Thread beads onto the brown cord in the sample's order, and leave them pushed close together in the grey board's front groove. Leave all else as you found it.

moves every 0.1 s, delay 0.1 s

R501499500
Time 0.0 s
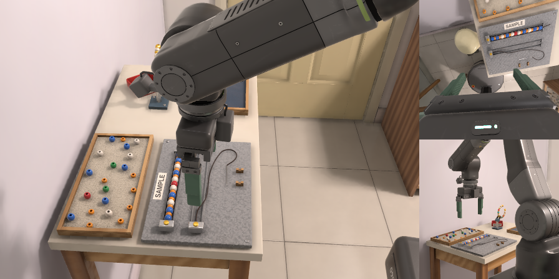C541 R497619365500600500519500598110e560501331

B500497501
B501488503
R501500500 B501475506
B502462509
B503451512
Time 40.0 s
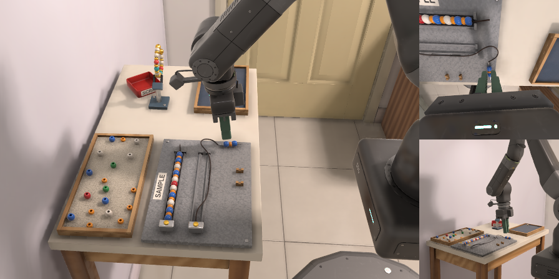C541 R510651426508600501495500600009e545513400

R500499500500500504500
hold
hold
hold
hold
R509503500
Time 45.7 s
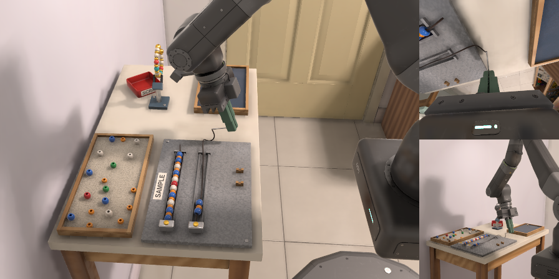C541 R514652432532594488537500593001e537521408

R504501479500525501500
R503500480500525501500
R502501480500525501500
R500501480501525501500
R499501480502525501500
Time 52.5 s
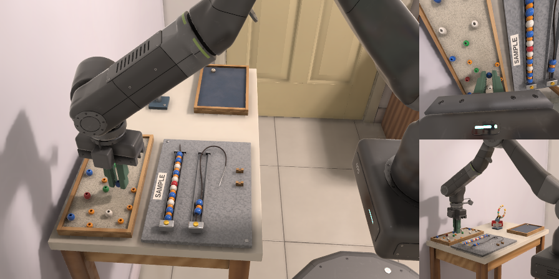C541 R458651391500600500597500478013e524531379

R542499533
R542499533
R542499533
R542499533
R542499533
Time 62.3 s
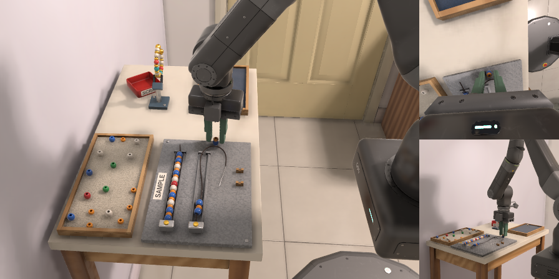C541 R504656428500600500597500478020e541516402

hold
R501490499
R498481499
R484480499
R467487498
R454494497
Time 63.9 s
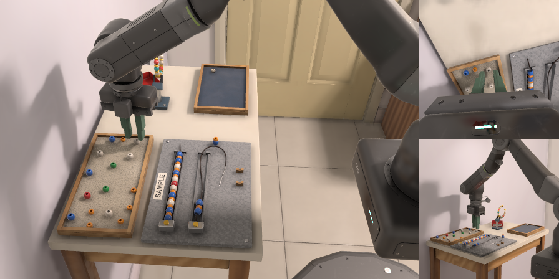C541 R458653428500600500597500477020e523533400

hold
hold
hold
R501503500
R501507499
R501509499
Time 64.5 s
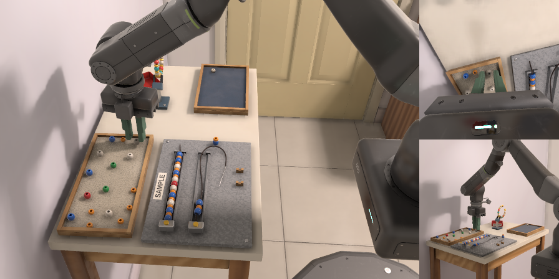C541 R459655429500600500597500477020e522535401

R501507499
R501504499
hold
hold
R501499500500500500490
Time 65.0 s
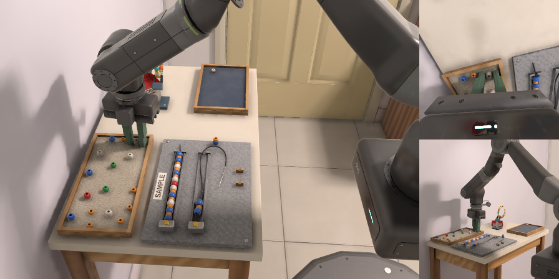C541 R459658428500600500597500477020e521536401

hold
hold
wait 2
R500500500500500500496
hold
hold
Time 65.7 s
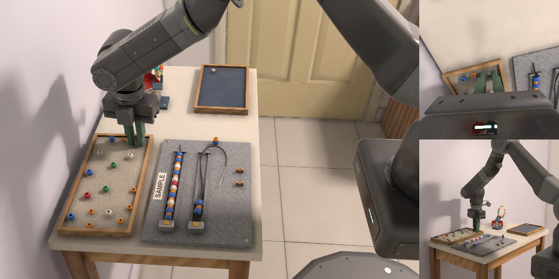C541 R458658428500600500597500477013e521536401

hold
R502490499
R506482499
R520480500
R535485500
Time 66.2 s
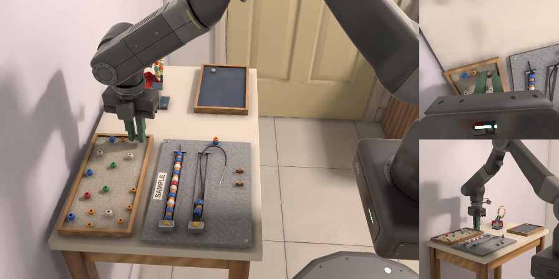C541 R460654428500600500597500477013e523534400

R545490500
R549495500
R550497501
R550498501
R550498500
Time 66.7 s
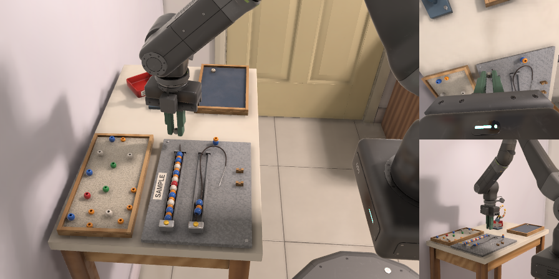C541 R484650428499600500597501477013e535521401

R547498500
R538500500
R526503500
R514507500
R506508500
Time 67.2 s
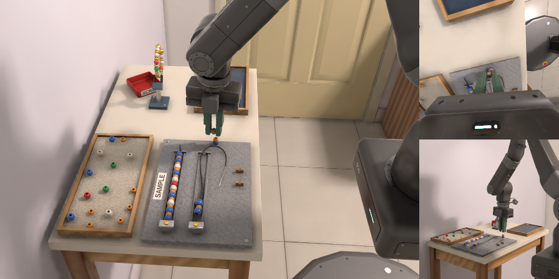C541 R504651428500600500597500477013e544514401

hold
R501501499501500500500
R501500499
hold
hold
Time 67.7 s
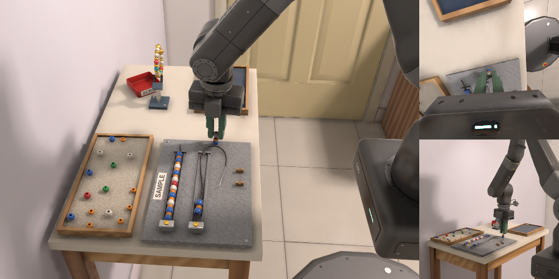C541 R504653428500600501597500477013e543514401

R501501499
R501503499499500500510
R500502499499500500505
R500500500500500500500
hold
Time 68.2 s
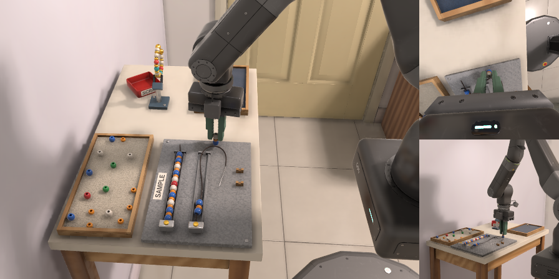C541 R504654428500600500597500477013e542515402

hold
hold
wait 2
R501490499
R499480497
R489478489
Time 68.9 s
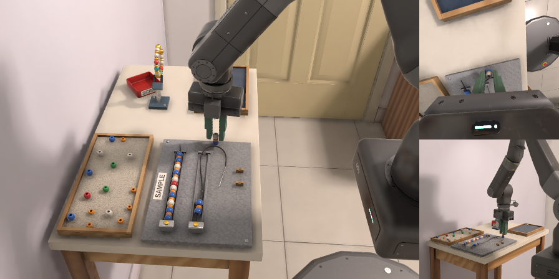C541 R504653428500600500597500477018e543514401

R477484479
R467492471
R463499466
R462502465
R461502465
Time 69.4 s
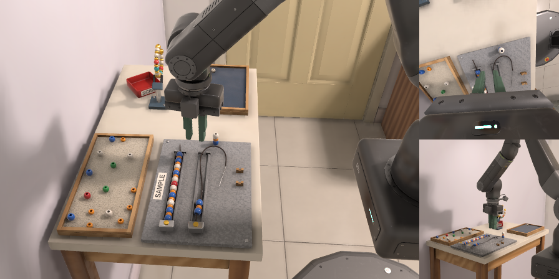C541 R491646417500600500597500477018e542514394

R462502466
R462502466
R461502466
R461502465
R462502465
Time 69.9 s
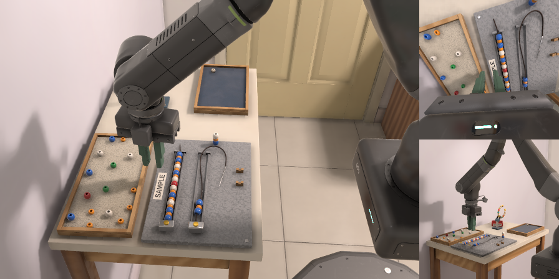C541 R470648399500600500597500477018e532522384

R462502466
R462502467
R463503468
R470505475
R479508484
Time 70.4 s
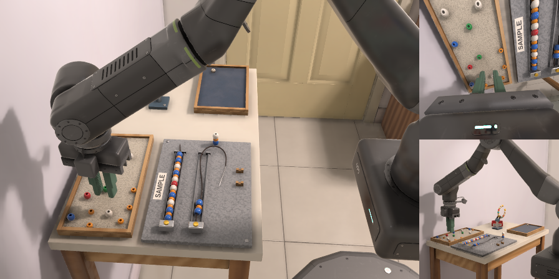C541 R449649381501600500597500477018e522534374

R490511495
R497512503
R501508505
hold
hold
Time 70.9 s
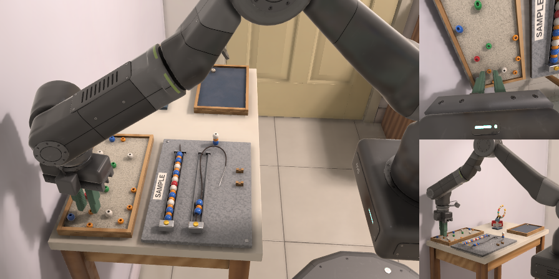C541 R443655378500600500597500477018e517541372

hold
hold
hold
R502499501
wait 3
R501503501500499500500
R501506501
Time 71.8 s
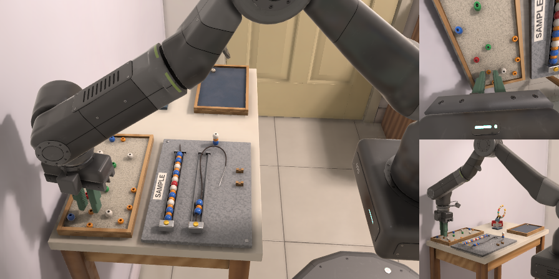C541 R443655378500600500597500477018e517541372

R501508501
R501507500
R502505500
hold
hold
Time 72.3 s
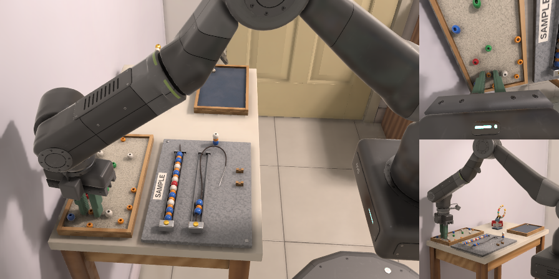C541 R443658378500600500597500478018e516543372

R500499501500500500491
hold
R501499500
hold
hold
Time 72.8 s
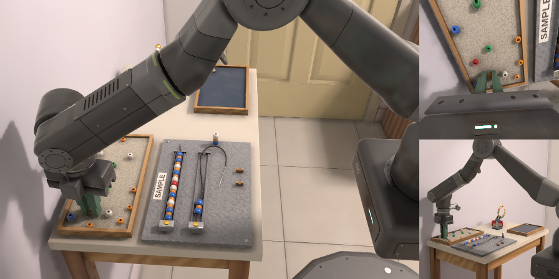C541 R443658378500600500597500478011e516543372

hold
R502488502500500501497
R506479505
R520479516500501500500
R534486528
R541491535500501500500
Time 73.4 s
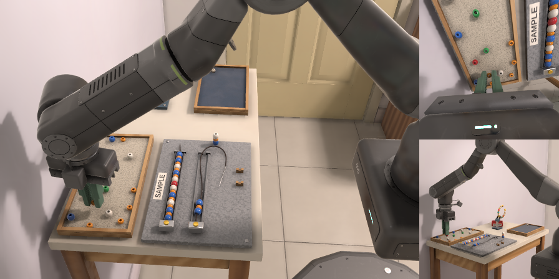C541 R447652381500600500597500477011e520537374

R543494536500501500500
R543496536500501500500
R543497536500501500500
R544497536
R544496536500502499500
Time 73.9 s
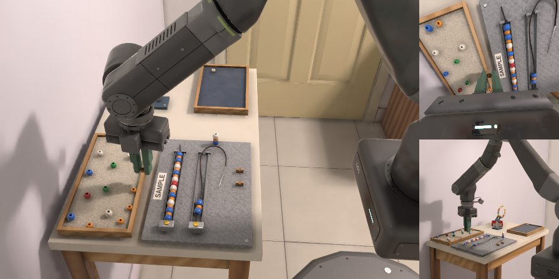C541 R469649399499600500597501476011e531523384

R543496536
R543496536500501500500
R543496535500501500500
R542496534
R536498529501501500500
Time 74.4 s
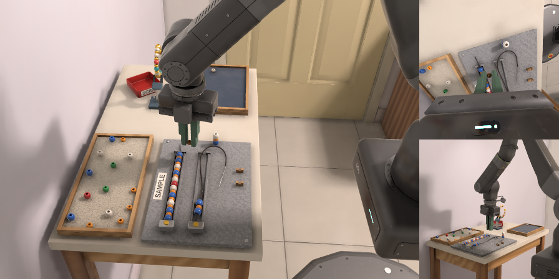C541 R492648418499600499596501473011e542514395

R527501522501501500500
R516506513
R507509505
R502507501
hold
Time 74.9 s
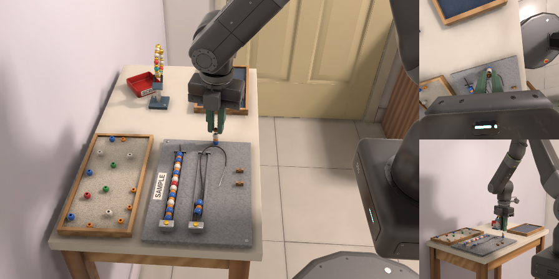C541 R504650428499600500596501472011e546513401

R501499499
hold
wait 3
R501500499
hold
hold
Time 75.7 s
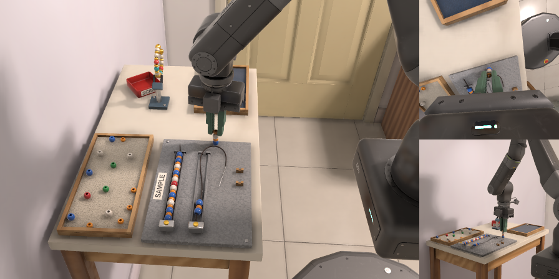C541 R504650428500600500596500472011e545513401

hold
R501500500
R501502500500500500508
hold
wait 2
R501499500
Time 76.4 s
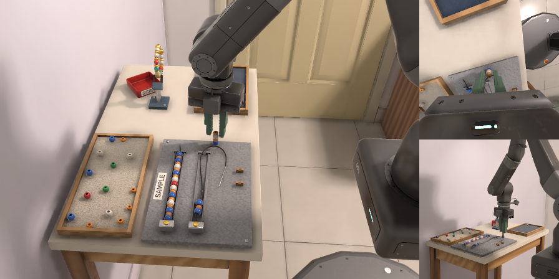C541 R504651428500600500596500472019e544513401

hold
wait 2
R501490500
R501481498498500500500
R504482489491500502500
R506490479483500505491
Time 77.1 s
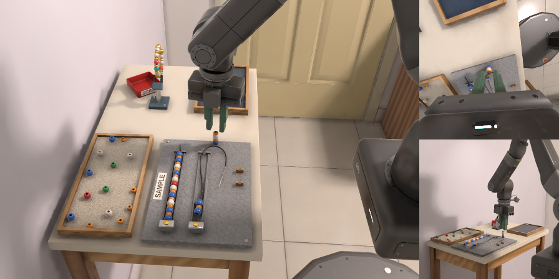C541 R504646427499600497596500472019e547511401

R507498473477500506500
R506502471474499507500
R506505470473499507500
R507507471473500507500
R505512477476500507500
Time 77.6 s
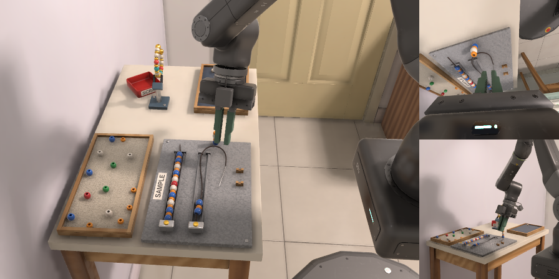C541 R507647413488589456596500473010e550511408

R504516484479500506500
R503518491484500504500
R502517497489500503500
R501510499
R501503500
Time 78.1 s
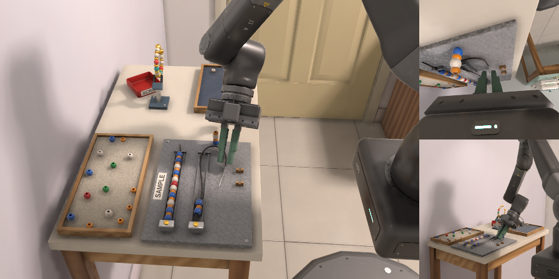C541 R509655407481571432596500473010e541523423

hold
R501499499500500500500
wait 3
R501502499
R501505498
R501506498
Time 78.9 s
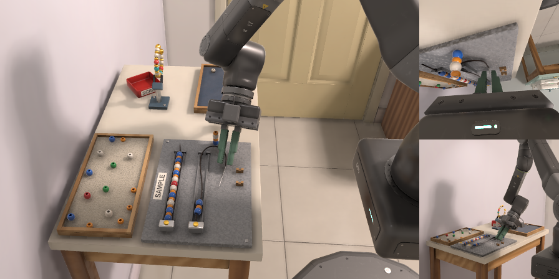C541 R509656407481571432596500473010e540525424

R501504499
R501502499
hold
R501501499500500500490
hold
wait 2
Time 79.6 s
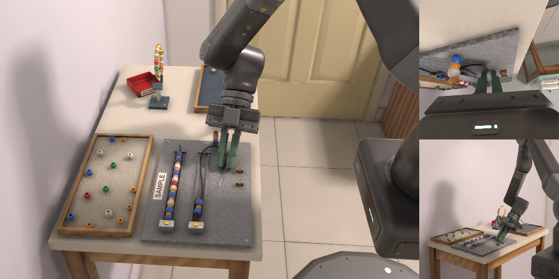C541 R509657407481571432596500473010e538526425

hold
R501501499
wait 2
R502491499502497503500
R502482499504493506500
R502477500508488510500
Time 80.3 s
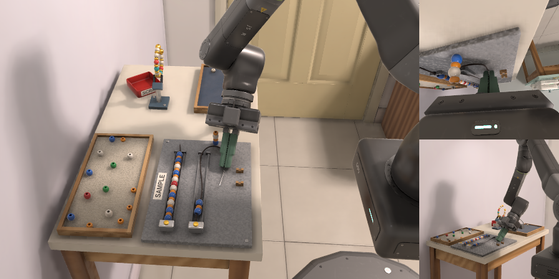C541 R509656407481571432597502475001e539525424

R502477502511484513500
R502479503512482515500
R502481504512481516500
R502483504512481517500
R502483504512481517500
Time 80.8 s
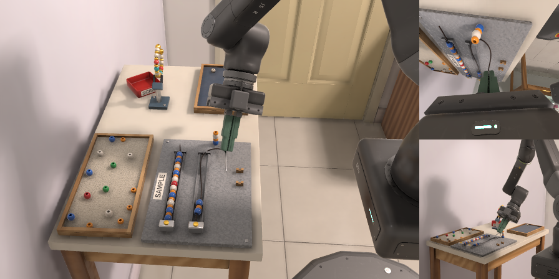C541 R509645409481578441596527505001e549514416

R502484505512481516500
R501484505512481516500
R501487506512481517500
R501489506512481517500
R500493508513481516500
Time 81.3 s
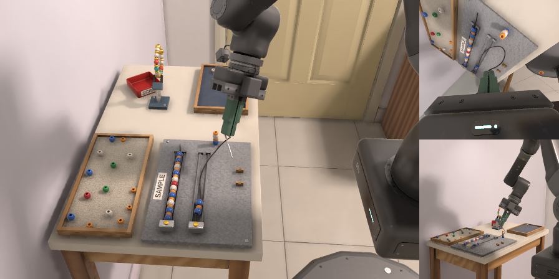C541 R510637412475584452575548545001e559506409

R500496508513481516500
R499497509512481517500
R499498510512481517500
R499499511512481516500
R499499510513481516500
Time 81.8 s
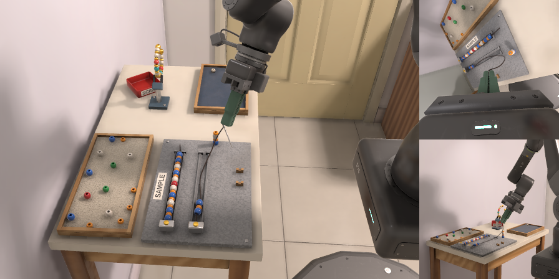C541 R509635416464585461537551577001e565503408

R498499510513481517500
R498499510513480517500
R498499511512480516500
R497499511512481517500
R497499510512481517500
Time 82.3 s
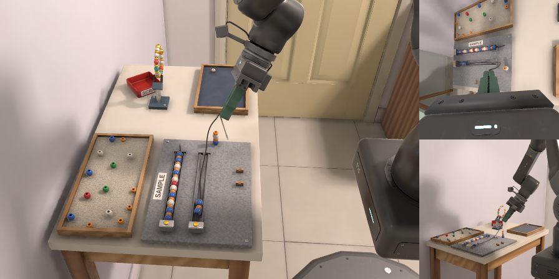C541 R508634422453581465493536593001e566503411

R497498510512481517500
R497498510512481516500
R497499509511483515500
R498502506508487511500
R499505503506492507500
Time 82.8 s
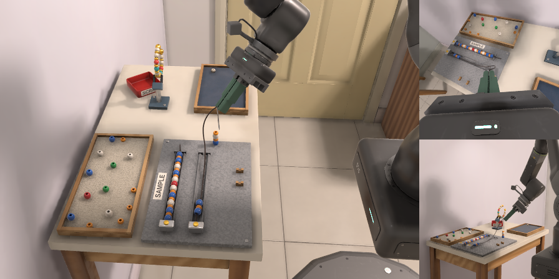C541 R506634428441573464455508589001e566506419

R500503501
hold
hold
hold
hold
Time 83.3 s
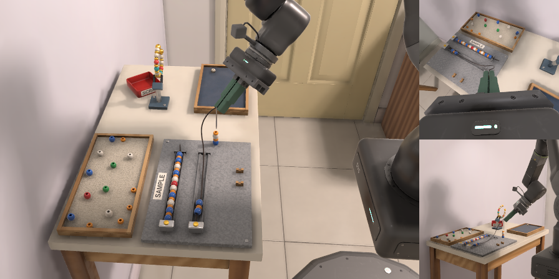C541 R506635429440571464448500586001e565507421

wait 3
R500503498500499500500
R500506498499499500500
R500508498
R500509499
R501513499
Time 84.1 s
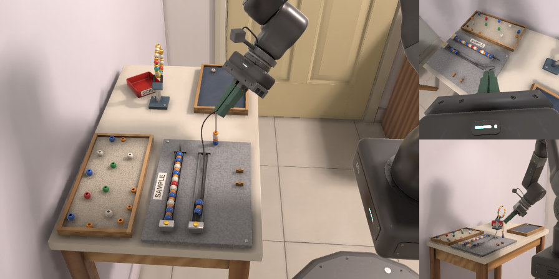C541 R505638429440571462448501585001e563509423

R501516500
R501516500
R500514500
R500508499501502496500
R500503499501504492500
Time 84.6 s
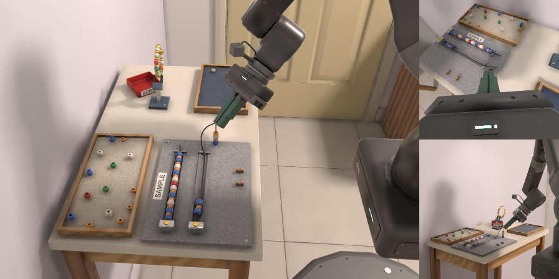C541 R505646429440571462448501585001e558514428

R500499498501506487500
R499499498502507484500
R499500498502507483500
R499501499502508483500
R499501500503508482500
